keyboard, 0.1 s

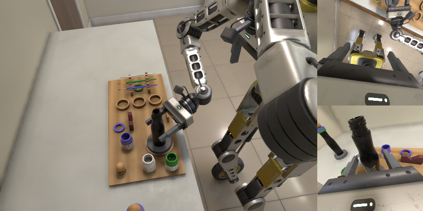R -45 653 487, -81 23 -53, -55 1 84, 74. L 198 392 460, 0 100 0, -29 0 96, 110. Base. Camera 763, -4 74 67, 100 5 0

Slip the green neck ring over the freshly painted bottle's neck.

-
